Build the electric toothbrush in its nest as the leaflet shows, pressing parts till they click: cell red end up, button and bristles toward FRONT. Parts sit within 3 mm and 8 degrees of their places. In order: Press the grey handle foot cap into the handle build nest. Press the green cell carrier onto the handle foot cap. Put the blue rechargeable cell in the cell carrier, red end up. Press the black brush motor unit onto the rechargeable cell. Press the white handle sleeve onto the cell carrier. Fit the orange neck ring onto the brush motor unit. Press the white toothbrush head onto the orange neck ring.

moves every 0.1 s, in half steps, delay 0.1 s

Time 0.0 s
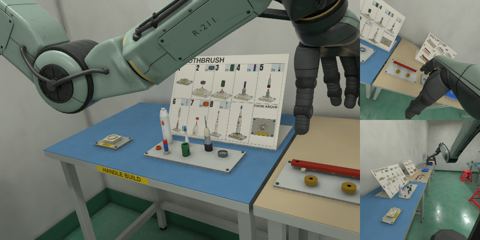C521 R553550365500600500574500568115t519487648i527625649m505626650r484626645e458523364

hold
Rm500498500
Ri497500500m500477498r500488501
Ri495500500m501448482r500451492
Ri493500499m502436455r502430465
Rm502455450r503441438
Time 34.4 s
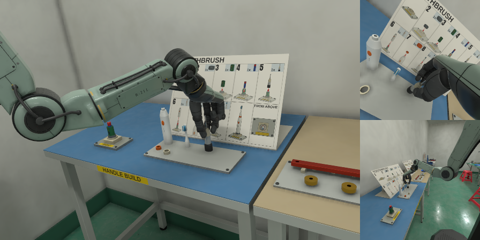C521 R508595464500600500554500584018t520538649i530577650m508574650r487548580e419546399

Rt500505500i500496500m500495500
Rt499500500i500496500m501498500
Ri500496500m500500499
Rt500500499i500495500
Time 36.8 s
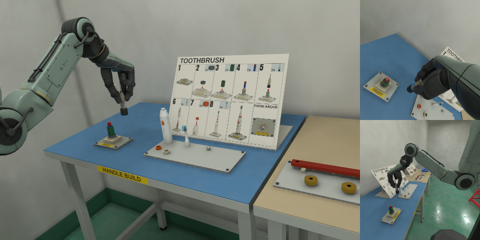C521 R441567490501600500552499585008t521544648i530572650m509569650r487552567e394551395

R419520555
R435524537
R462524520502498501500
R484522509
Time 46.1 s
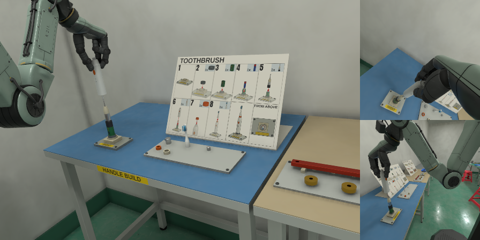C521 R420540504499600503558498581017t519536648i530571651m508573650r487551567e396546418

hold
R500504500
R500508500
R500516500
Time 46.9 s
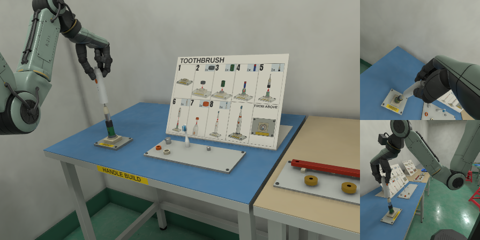C521 R420547504499600503558498581017t519536648i530571651m508573650r487551567e395548412

R500574500
R500574500
R501574498
R501574498
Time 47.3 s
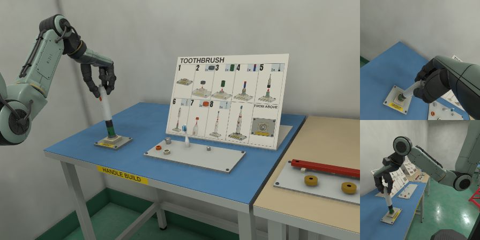C521 R420565504499600503558499581017t519536648i530571651m508573650r487551567e393550403

R500564500
R500550500
R499538497
R500530500
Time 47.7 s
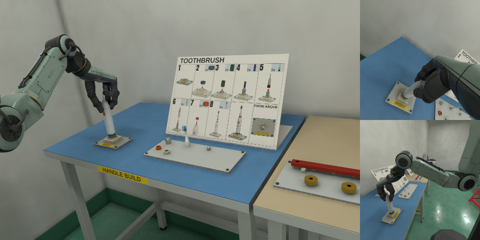C521 R421577504499600503558498581017t519536648i530571651m508573650r487551567e392551396

R501528498
R501534498
R500534500
R499528497
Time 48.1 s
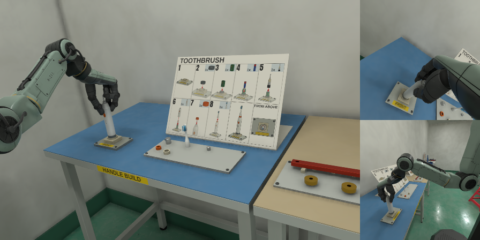C521 R421579505499600505558496581017t519535648i530570650m508572649r487551567e391551395

R499514497
R499502497
R500500500
hold
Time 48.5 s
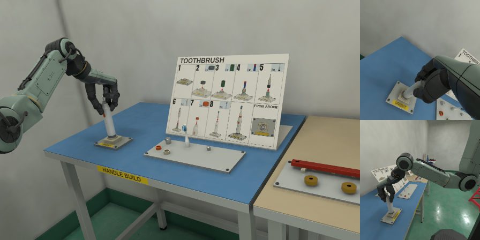C521 R420579504499600504558497581017t519535648i530570650m508572649r487551567e391551395

hold
R501500498t504529490i498486495m500488495
R500498500t501510498i500495499m500496499
R500488500498500499500t500499500i499500500m499500500
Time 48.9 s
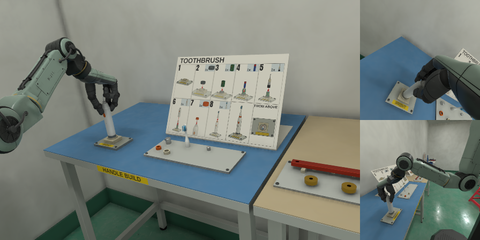C521 R421579504499600504558498581017t519535648i530570650m508572649r487551567e392551395

R498478499i499500500m500501500
R499462502498500499500t500500499i499501499
R500454500496500499500t500500499m500500499
R500464500496500499500t500498500i500504500m500503500r500499501
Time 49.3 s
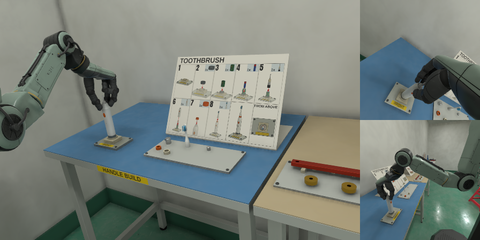C521 R420573504500600502558498581020t519533648i529571650m508574649r487551567e392551397

R500480500496500500500t500495500i501510500m500507500r500498506
R500490500t500493500i501512500m500511500r500497508
Rt500491500i501512500m500512500r500498508
R500500500t501495500i501508500r500499506
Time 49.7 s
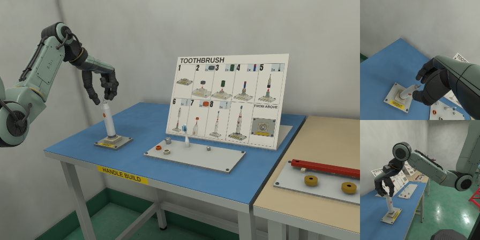C521 R420569504500600500558500581036t519527648i530582650m508583649r487548574e392550401

Rr500500504
Ri500502500
Rt500496501i499506501m500495498
Rt500485503i496518503m499478485
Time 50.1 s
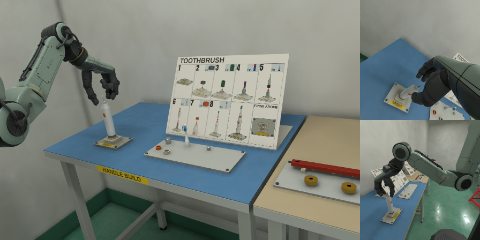C521 R420569504500600500558500581046t520524648i531589650m508589649r487548579e393550401

Rt500473501i493528500m499469466
Rt500473499i493525498m500472449r500500501
Rt500478497i493518496m501486463
Rm501498480
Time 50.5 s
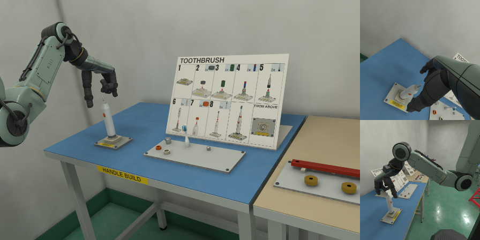C521 R420569504500600500559500581072t519495649i523619650m507553603r487548580e393550401

Rm501500491
hold
Rm500499497
R500496500t500507501i499492501
